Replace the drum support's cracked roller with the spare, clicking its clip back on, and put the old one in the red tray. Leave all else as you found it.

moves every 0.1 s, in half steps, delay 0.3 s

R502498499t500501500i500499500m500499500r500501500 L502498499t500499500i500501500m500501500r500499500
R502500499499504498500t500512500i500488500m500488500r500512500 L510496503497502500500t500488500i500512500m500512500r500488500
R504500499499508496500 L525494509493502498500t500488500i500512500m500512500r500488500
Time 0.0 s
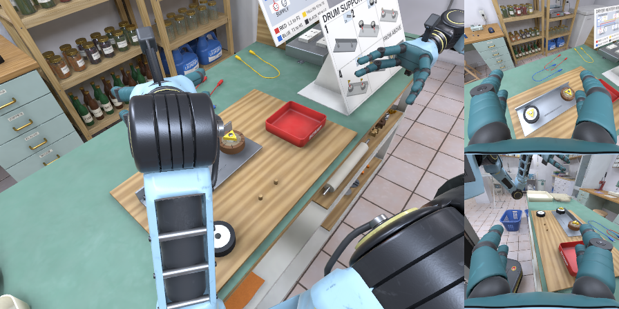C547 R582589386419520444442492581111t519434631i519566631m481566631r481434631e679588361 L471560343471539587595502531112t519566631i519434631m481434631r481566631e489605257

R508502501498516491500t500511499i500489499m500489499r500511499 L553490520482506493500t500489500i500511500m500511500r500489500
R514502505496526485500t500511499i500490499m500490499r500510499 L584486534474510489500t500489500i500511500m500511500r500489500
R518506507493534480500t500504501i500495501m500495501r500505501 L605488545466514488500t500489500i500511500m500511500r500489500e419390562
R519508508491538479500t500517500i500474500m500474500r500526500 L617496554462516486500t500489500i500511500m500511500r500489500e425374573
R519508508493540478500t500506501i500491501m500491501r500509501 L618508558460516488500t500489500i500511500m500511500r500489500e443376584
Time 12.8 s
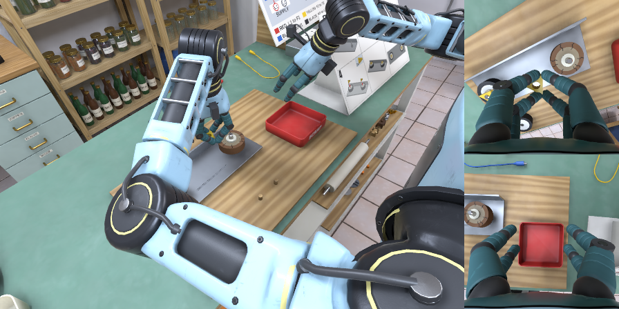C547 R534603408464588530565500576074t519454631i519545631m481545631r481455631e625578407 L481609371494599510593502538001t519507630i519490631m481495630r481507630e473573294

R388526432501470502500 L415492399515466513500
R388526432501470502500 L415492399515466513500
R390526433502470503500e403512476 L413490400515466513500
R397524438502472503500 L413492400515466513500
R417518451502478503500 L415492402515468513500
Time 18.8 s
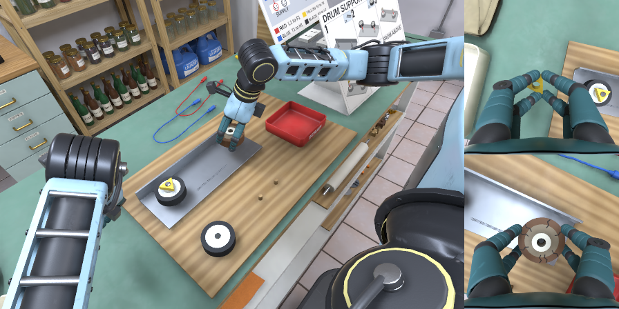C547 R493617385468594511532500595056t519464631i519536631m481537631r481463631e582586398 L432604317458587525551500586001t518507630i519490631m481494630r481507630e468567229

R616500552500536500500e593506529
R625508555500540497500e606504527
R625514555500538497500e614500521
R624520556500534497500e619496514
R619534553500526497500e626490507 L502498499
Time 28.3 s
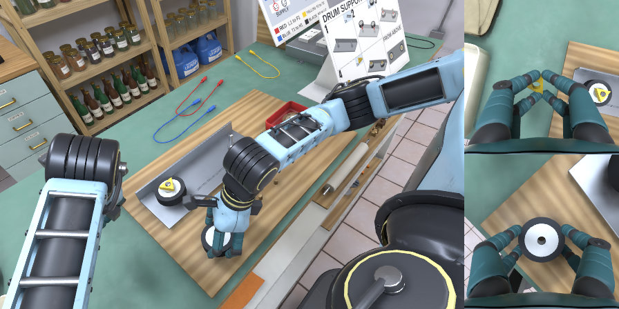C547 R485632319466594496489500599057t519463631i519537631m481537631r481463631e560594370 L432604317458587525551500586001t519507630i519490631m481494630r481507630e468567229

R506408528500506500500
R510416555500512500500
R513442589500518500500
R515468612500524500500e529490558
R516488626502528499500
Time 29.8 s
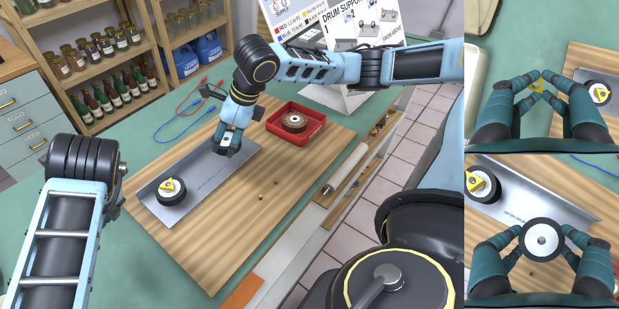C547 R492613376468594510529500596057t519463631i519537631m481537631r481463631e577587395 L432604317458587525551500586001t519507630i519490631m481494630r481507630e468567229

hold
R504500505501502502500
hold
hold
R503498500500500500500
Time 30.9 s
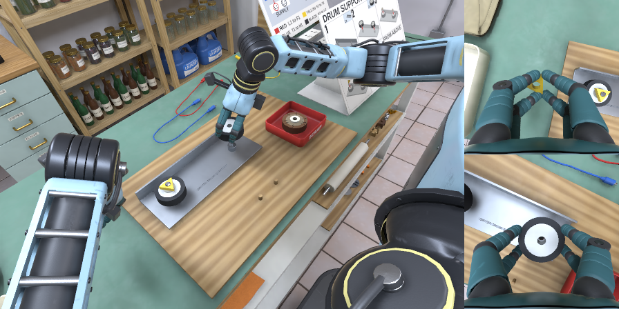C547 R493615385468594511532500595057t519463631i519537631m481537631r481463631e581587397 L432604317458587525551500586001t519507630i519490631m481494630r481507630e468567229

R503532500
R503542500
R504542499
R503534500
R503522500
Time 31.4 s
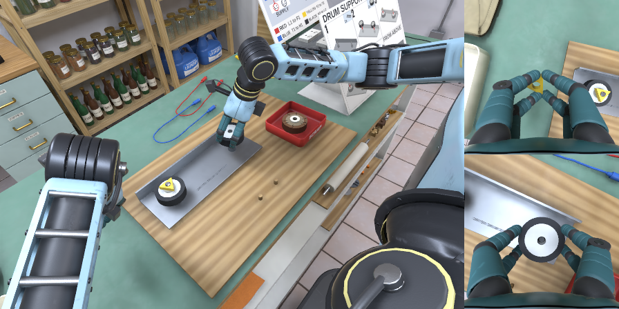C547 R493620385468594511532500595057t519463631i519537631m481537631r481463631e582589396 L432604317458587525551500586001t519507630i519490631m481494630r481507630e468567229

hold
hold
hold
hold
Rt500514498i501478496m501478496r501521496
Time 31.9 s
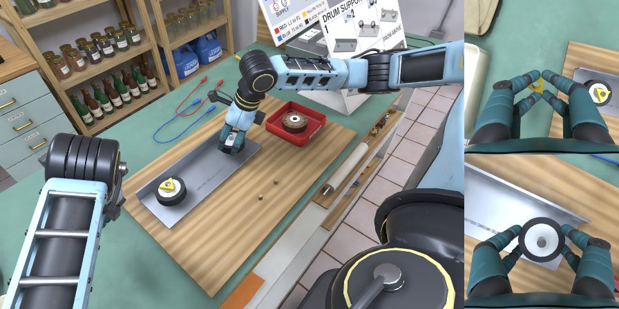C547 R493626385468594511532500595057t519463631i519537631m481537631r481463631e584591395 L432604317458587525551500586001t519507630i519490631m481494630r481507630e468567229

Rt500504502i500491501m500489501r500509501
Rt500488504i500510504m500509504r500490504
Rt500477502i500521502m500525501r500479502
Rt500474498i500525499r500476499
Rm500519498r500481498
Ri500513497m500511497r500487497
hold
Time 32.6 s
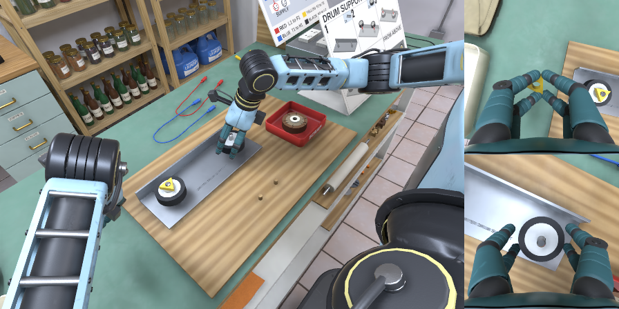C547 R493626385468594511532500595086t519446634i519549634m481551634r481451634e584591395 L432604317458587525551500586001t519507630i519490631m481494630r481507630e468567229

Rt500499500
R503492500t500512500i500489500m500489500r500511500
R503476500m500488500r500512500 Lt499490496i501520489m501512495r501483491
R506454501t500511500i500489500m500489500r500511500
R511434504501504502500t500511499i500490499m500490499r500510499e495474514
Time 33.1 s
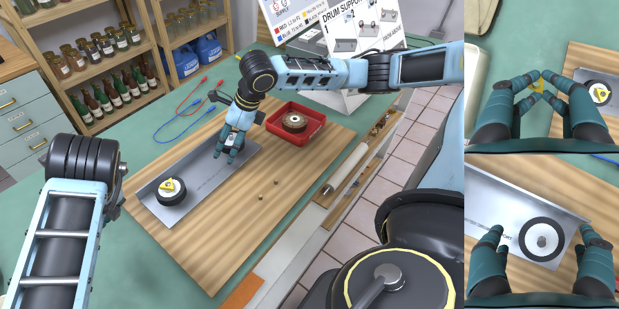C547 R493626385468594511532500595110t519437631i519564632m481563631r481437631e583591395 L432604317458587525551500586001t519507630i519490631m481494630r481507630e468567229

R532436516502510503500t500511496i500490499m500489498r500511499
R560456535503520508500t500511492i500490496m500489494r500511495
R588478549506530511500t500518483i500488488m500487487r500512488
R607492561508536514500t500515484i500483482m500484483r500516482
R617500567509538515500t500511487i500486484m500486485r500514484
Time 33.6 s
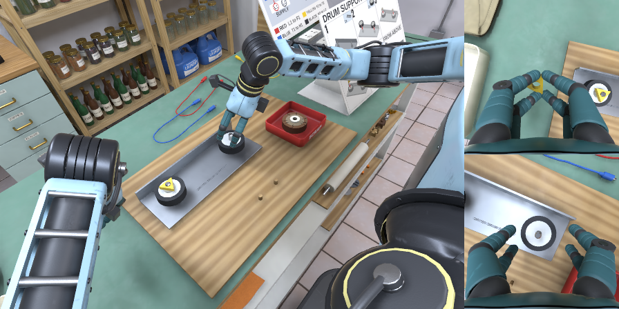C547 R496615387467593514536499593075t519456629i519547631m481546630r481453631e584588397 L432604317458587525551500586001t518507631i519490631m481494631r481507630e468566229

R620506567508538514500t500503495i500489488m500490489r500511488e633496522
R617518567507534512500t500502497i500496495m500496495r500504495e634484513
R610532564506524508500t500501499i500498497m500498497r500502497
R594538554504516505500i500499500m500499500r500502500
R570536539t500504498i500494497m500494497r500506497
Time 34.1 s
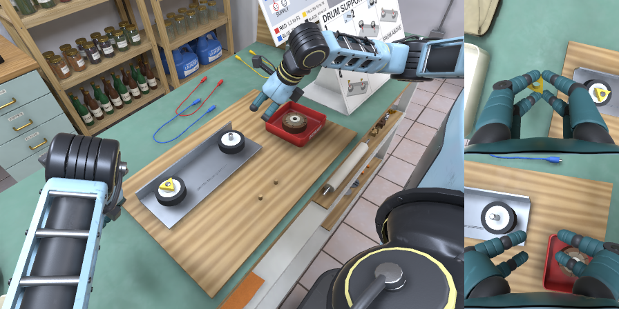C547 R518614400462588528558500581037t518474611i519527612m481527611r481473611e606590403 L432604317458587525552500586001t518507631i519491631m481494631r481507630e468567229

R545526526t500502499i500497499m500497499r500503499
R523514513t500505497i500493496m500493496r500507496 Lt500490495i501520489m501513493r501483491
Rt500498501i500502500m500502501r500498501
Rm500503501r500497501
hold
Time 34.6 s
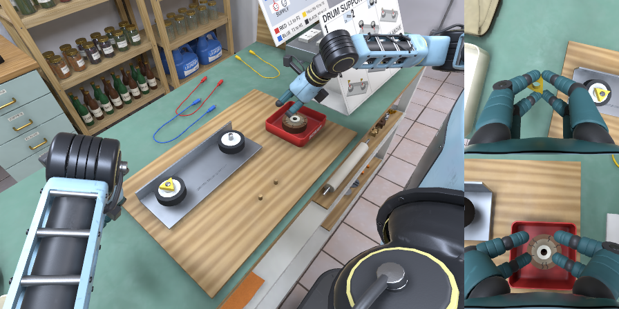C547 R534621409462586533565500576030t518477609i519523610m481523609r481477609e629585403 L432604317458587525551500586001t518507631i519491631m481494631r481507630e468567229

hold
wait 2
R502510499
R503520498
R503530498
R503532498
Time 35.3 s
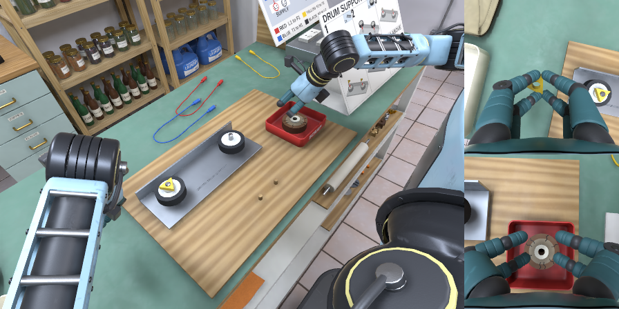C547 R534621410462586533565500576034t519475610i519525609m481525609r481475610e630584403 L432604317458587525551500586001t518507630i519490631m481494630r481507630e468567229

R502530499
R502524499
R502514499
hold
hold
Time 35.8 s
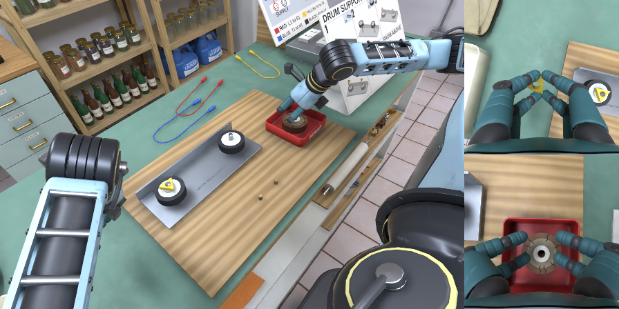C547 R534628410462587533566500576034t519475610i519525609m481525609r481475610e631586401 L432604317458587525551500586001t518507630i519490631m481494630r481507630e468567229

hold
Rt500504500i500495500m500495500r500504500
hold
Rt500504500m500495500r500505500
R502500499t500506500i500495500m500495500r500505500
Ri500495500m500495500r500505500
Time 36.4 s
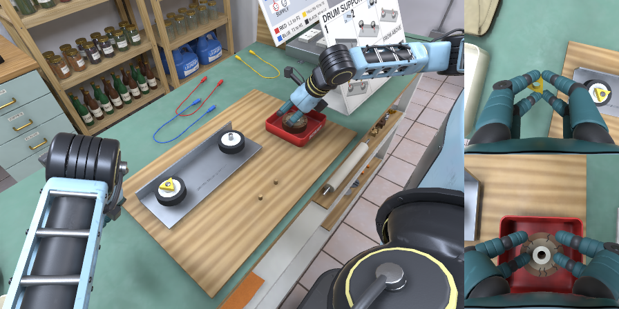C547 R534629410462586533565500576032t519476610i519524609m481524609r481476610e631586401 L432604317458587525551500586001t518507630i519490631m481494630r481507630e468567229

Rt500506500i500495500m500495500r500505500
Rt500506500i500495500m500495500r500505500
Rt500506500i500495500m500500499r500500499
Rt500506499i500495499m500500499
Rt500506500i500495500
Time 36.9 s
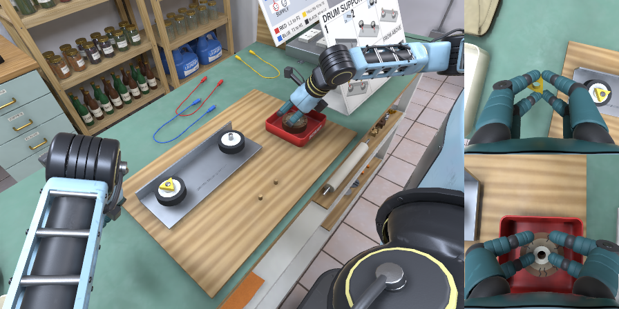C547 R534629410462586533565500576016t519484610i519517609m481516609r481483610e631586401 L432604317458587525551500586001t518507630i519490631m481494630r481507630e468567229

Rt500505500i500495500
Rt500504500i500495500
Ri500495500
Rt500501499i500498499m500498499r500502500
Rt500503498i500496497m500495498r500505498
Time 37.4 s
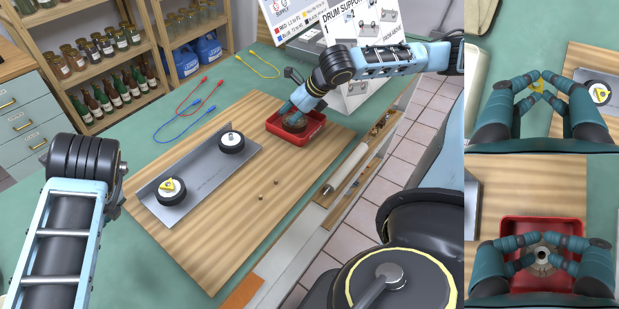C547 R534629410462587533565500576000t518493609i519510609m481516609r481483609e631586401 L432604318458587525551500586001t518507630i519490631m481494630r481507630e468567229

Rt500505496i500494495m500492496r500507496
Rr500507496
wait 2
R502490499
R502476499
R500452500
R496432498500498500500
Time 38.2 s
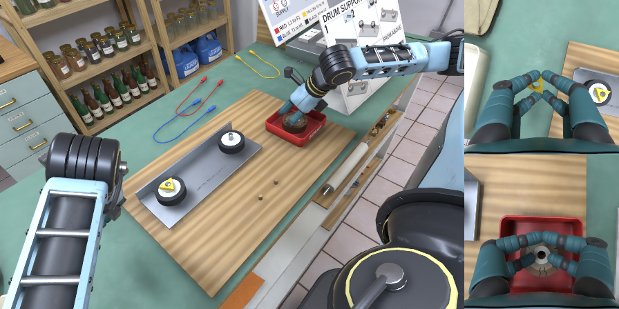C547 R534629410462587533565500576000t519496608i519507609m481516609r481483609e631586401 L432604317458587525551500586001t518507630i519490631m481494630r481507630e468567229

R477430487500494500500
R455440477500488500500e443504514
R426464463500480500500e416516509
R406482453500472500500
R393494446500470500500
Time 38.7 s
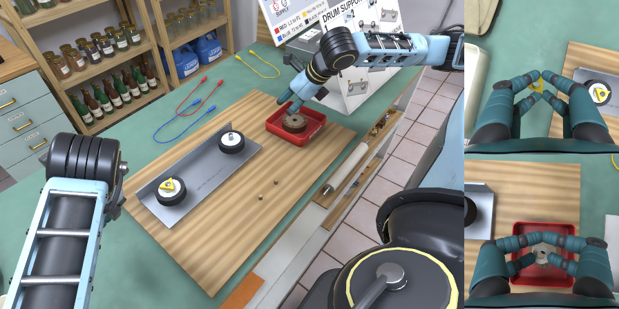C547 R532618409461586532564500577000t519496608i519507609m481516609r481483609e629585403 L432604317458587525551501586001t518507630i519490631m481494630r481507630e468567229

R389496444500468500500
R386498444501468502500
R388500442501468502500
R392506444501474502500e402500477
R400512448500480503500
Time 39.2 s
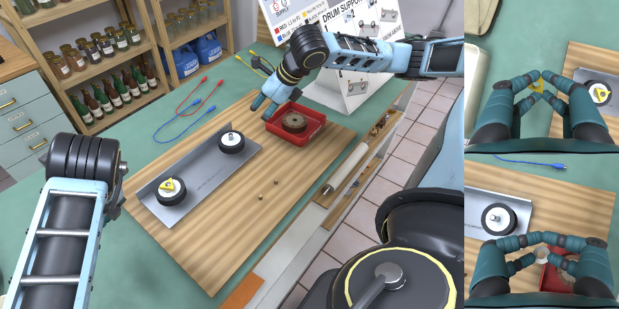C547 R509615398456587523546500589000t519496608i519507609m481516609r481483609e604590402 L432604317458587525551501586001t518507630i519490631m481494630r481507630e468567229

R421514460500486503500
R445514471
R472510484
hold
hold
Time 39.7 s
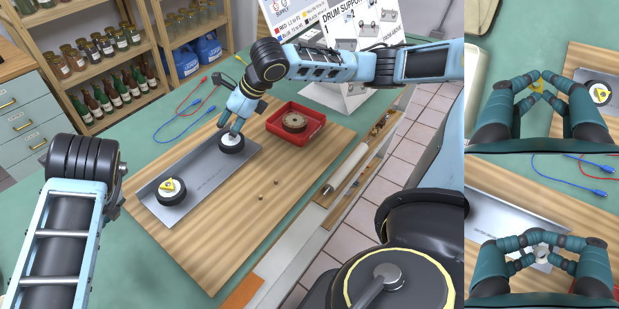C547 R489617388454587516532500595000t519496608i519507609m481516609r481483609e586590397 L432604317458587525551500586001t518507630i519490631m481494630r481507630e468566229

hold
hold
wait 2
R502504503
R502510503
R504516502
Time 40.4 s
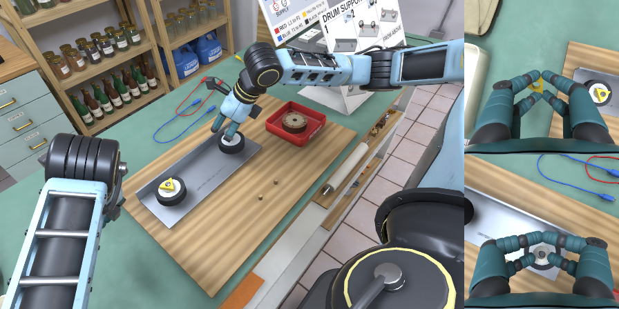C547 R487618387453587516532500595000t519496608i519507609m481516609r481483609e585590396 L432604317458587525551500586001t518507630i519490631m481494630r481507630e468566229

R504518502
R503522500
R503524500
R503520500
hold
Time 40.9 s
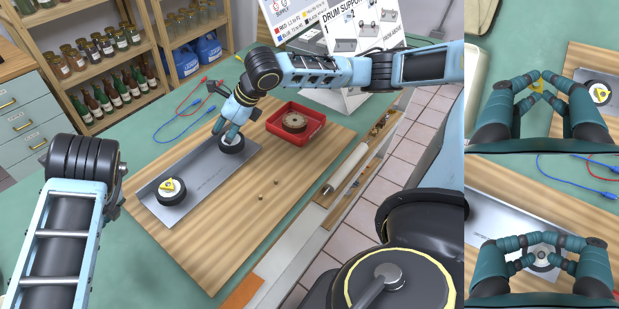C547 R487621387453587516532500595000t519496608i519507609m481516609r481483609e586591396 L432604317458587525551500586001t518507630i519490631m481494630r481507630e468566229

hold
hold
hold
Rt500503498i500495496 L514500512499504498500
Rt500498499i500500498m500496497r500504497 L525502526496508498500
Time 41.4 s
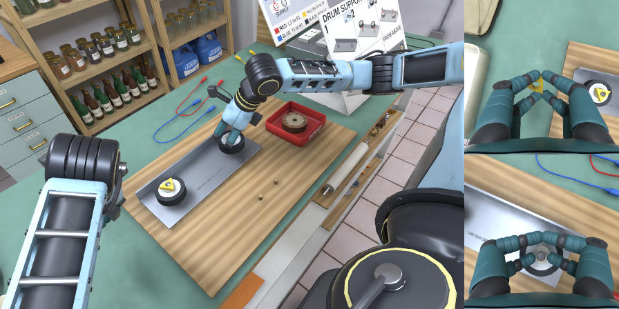C547 R487624387453587516532500595000t519496608i519507609m481516609r481483609e586592396 L432604317458587525551500586001t518507630i519490631m481494630r481507630e468566229

Rt500487501i500510500m500504499r500497499 L544504547492516493500
Rt500485501i500517501m500509500r500492500 L557504562490520493500
Rt500483501i500516502m500510501r500491501 L568504572488524491500i500519490
R503496500i500511501m500507501r500494501 L570506575487524490500
R503484500m500503500 L571506576487526490500
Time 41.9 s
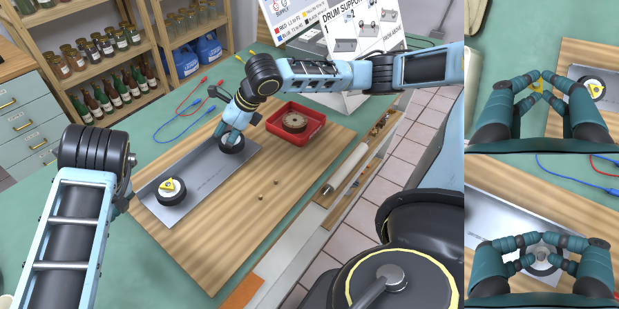C547 R487624387453587516532500595007t519488609i519511608m481517609r481482608e586592396 L437605322461589525556502583001t518507630i519490631m481494630r481507630e467568233

R503470500 L570506575487526490500
R507450502500502500500 L571506576488526491500
R515436506500504500500 L571506576488524491500
R541436517500510500500e514478522 L571506576487524490500
R568446529499516498500e540482530 L570506575489524489500
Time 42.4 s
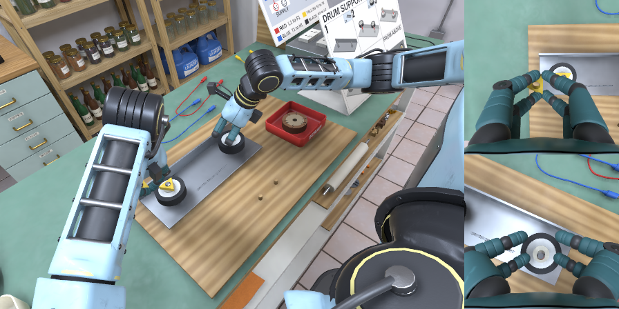C547 R487621387453587516532500595034t519475610i519525610m481525609r481475609e586592396 L451606338472594522571504571001t518507630i519490631m481494630r481507630e464574250

R590460542499520498500 L573506575489526489500
R605470548499524498500 L573506575490526490500
R610476552500526497500 L571506576488526491500
R613478552499528496500 L570506575488524491500t501488495i500522489m500515492r500481490
R613478552499528496500e593480519 L570506575488524491500t501487494i500524487m500518491r500479488
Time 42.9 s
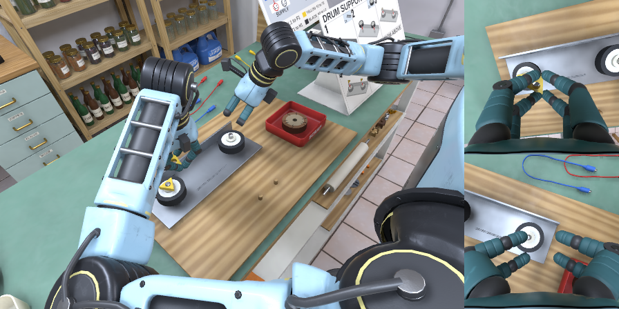C547 R499609393454587520541500591034t519475609i519525610m481525609r481475609e591588401 L466608355484597517583504556001t518507630i519490631m481494630r481507630e465576270

R613478552499528496500 L570508575490526490500t500485493i500526485m500520489r500476486
R611478549499526496500 L570508575490526490500
R603480545498524497500 L569510573490524490500
R581484536498520497500 L561516567492518493500e557494577
R558488526499514496500 L554524557496514495500
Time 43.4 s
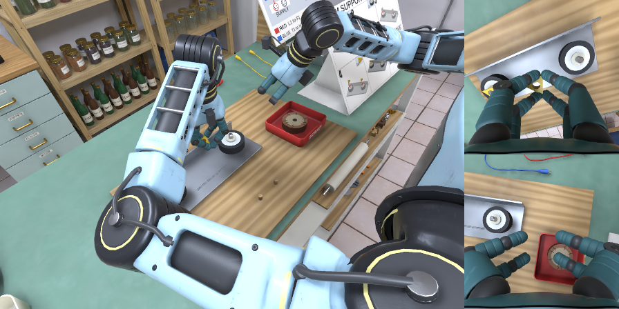C547 R522604404460587528558500581034t519475609i519525610m481525609r481475609e611586405 L481610371493599509592503540000t519507630i519490631m481495630r481507630e471574290

R533494513500508497500 L541530544
L532528531
R504498499 L518520517502500499500
hold
L503502500500500500500t500491496i500519490m500512494r500483491
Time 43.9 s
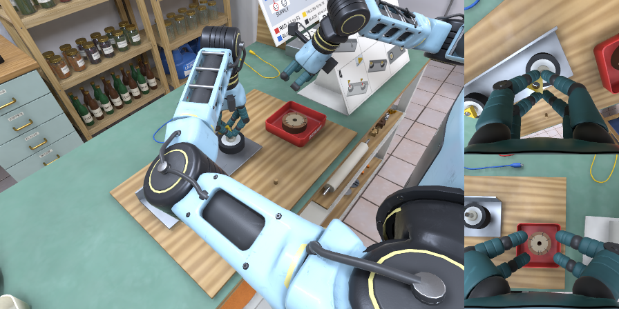C547 R537602411465588532567500574034t519475609i519525610m481525609r481475609e626581406 L493615384498600504596500529000t519506630i519490631m481495630r481507630e483572306

hold
hold
Li500520490
hold
hold
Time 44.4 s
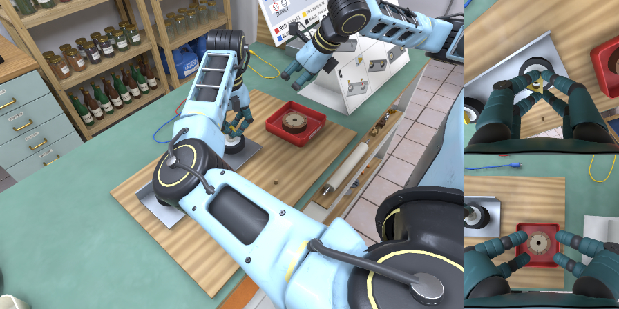C547 R537602411465588532567500574034t519475609i519525610m481525609r481475609e626581406 L495617386498600504596500529001t519507631i519490631m481495630r481507630e485573308

R499498496 L498500494
R498498494
L498500494
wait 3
L500504497
L503508498
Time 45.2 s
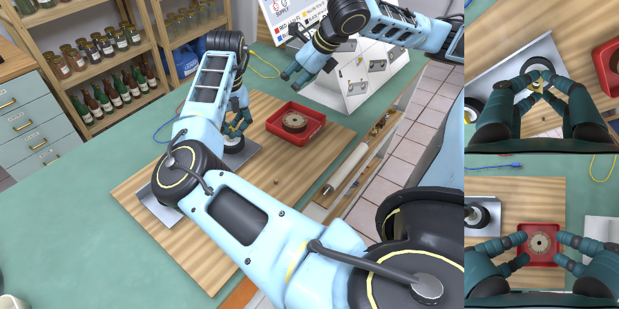C547 R536602410465588532567500574034t519475609i519525610m481525609r481475609e626581406 L494617385499600504596500529001t519507631i519490631m481495630r481507630e485573307

L503512498
L502514496
L500516497
L500518497
L499520496t500489494i500522488m500515492r500481489
L499516496t500487493i500524486m500517490r500479487
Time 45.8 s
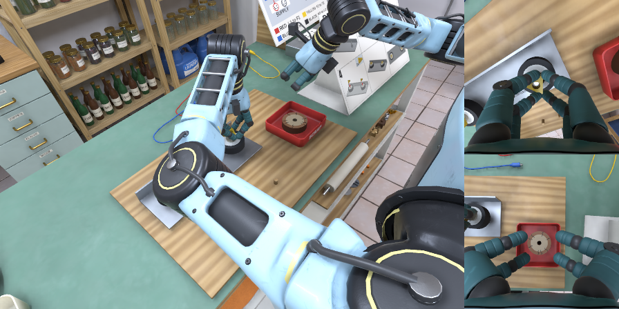C547 R537602410465588532567500574034t519475609i519525610m481525609r481475609e626581406 L495619385498600505596500529001t519507631i519490631m481495630r481507630e485574307

L499512496t500490495i500521489m500513493r500482490
L500514497t500488494i500522488m500515492r500480489
L500514497t500486493i500524486m500517490r500477487
Lt500485493i500525486m500519490r500476486
L500514497
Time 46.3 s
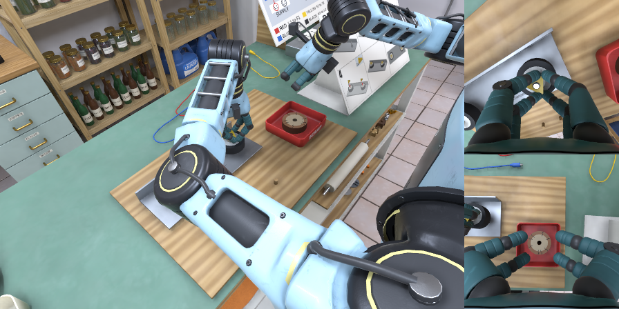C547 R537602410465588532567500574034t519475609i519525610m481525609r481475609e626581406 L494621385498600505596500529000t519507630i519491630m481495630r481507630e485575307

Lm500518490
hold
Lt500485492i500524487m500521487
hold
hold
L500506497t500492496i500513494m500511494r500488494
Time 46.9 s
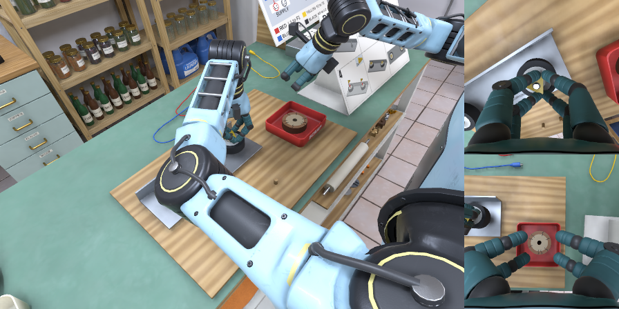C547 R537602410465588532567500574034t519475609i519525610m481525609r481475609e626581406 L494621385498600505596501529000t519507630i519491630m481495630r481507630e485575307

L500500497t500501500i500501500m500499500r500499500
L500498497t500502500i500498500m500498500r500502500
Lt500504500i500496500m500496500r500504500
L502496496t500506500i500493500m500492500r500506499
L501494494t500507501i500492501m500490501r500507500
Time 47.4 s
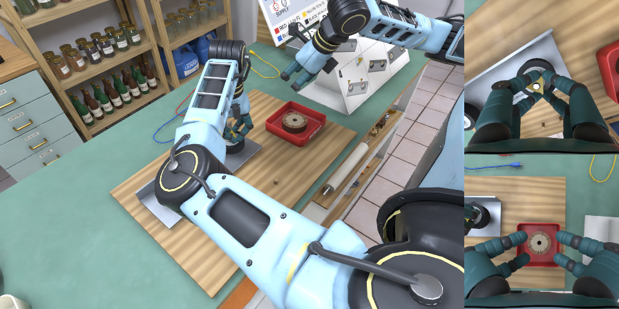C547 R536602410465588532567500574034t519475609i519525610m481525609r481475609e626581406 L494621385498600505596500529003t519509630i519489630m481493630r481509631e485575307

Lt500504501i500492501m500490501r500504500
Li500495501m500496501
Li500501500
Li500504500m500501500
hold
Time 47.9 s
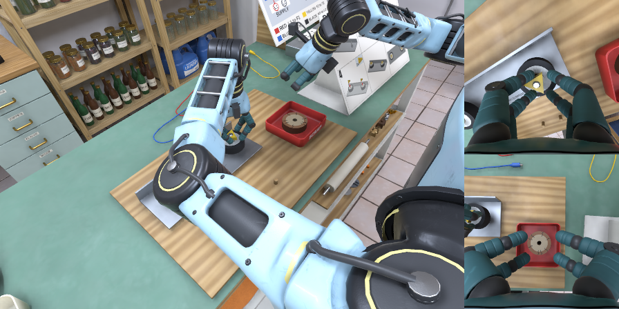C547 R537602410465588532567500574034t519475609i519525610m481525609r481475609e626581406 L495621385498600505596500529019t519516631i519480631m481483631r481516631e485575307

hold
Lt500495500i500504501m500505500r500496501
hold
Lt500494500i500505500m500505500r500496500
Lt500494500i500499500m500505500r500494500
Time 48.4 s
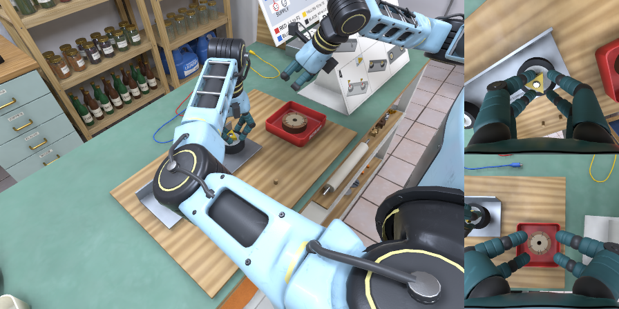C547 R536602410465588532567500574034t519475609i519525610m481525609r481475609e626581406 L495621385499600504596500529014t519515631i519484631m481484631r481515631e485574307

Lt500499500m500505500r500494500
L500498497m500505500r500495500
Lm500505500
Lt500494498i500508497m500506497r500494497
Lt500488495i500517493m500514492r500484492
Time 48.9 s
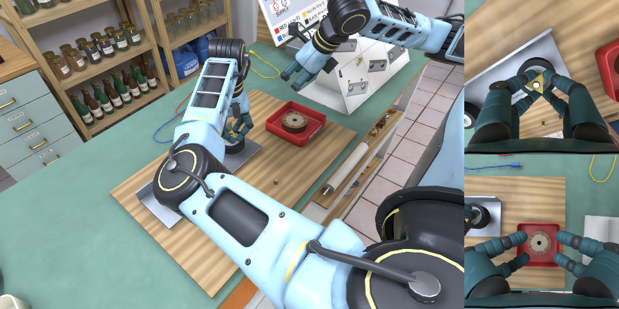C547 R537602410465588532567500574034t519475609i519525610m481525609r481475609e626581406 L495621385498600505596500529009t519509632i519484632m481491631r481509632e485574307

Lt500486494i500520492m500517491r500481490
Lt500489495
Li500517492m500514492r500482490
Lm500512493
L499504498
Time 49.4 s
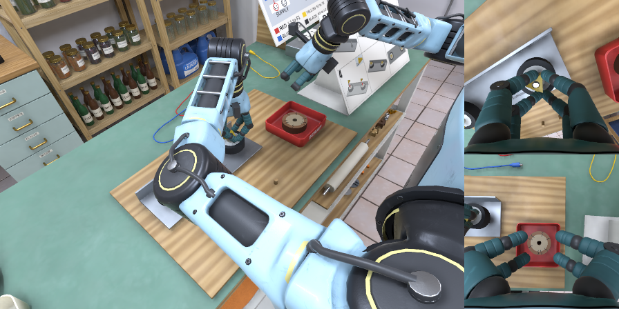C547 R537602410465588532567500574034t519475609i519525610m481525609r481475609e626581406 L495621385499600504596500529003t519506630i519487631m481496630r481507631e485574307

L499506498t499488494i500520490m500514492r500480488
L499510498t499487493i500522489m500516491r500478487
L500512497t500485492i500524487m500518489r500476485
Lt500486492
Lr500477486
Lm500517490
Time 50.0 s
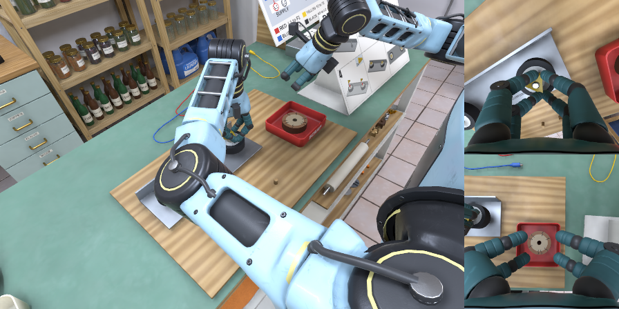C547 R537602410465588532567500574034t519475609i519525610m481525609r481475609e626581406 L495621385498600505596500529002t519505630i519488630m481497629r481506630e485575307

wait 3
L499502498
L499496498
L499494498
hold
R500498497
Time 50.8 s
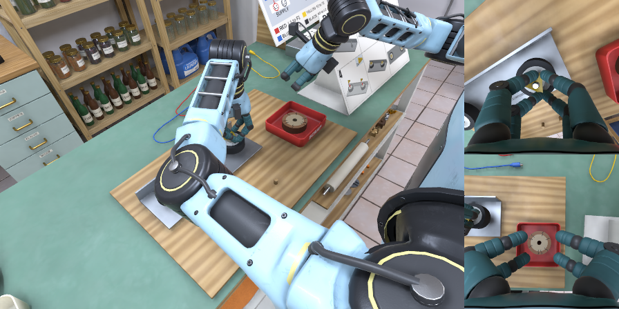C547 R537602410465588532567500574034t519475609i519525610m481525609r481475609e626581406 L495621385498600505596501529001t519505630i519488630m481497629r481506630e485575307

hold
hold
hold
Lt500493497i500513495m500508496r500488494
Lt500499500i500499500m500499500r500499500
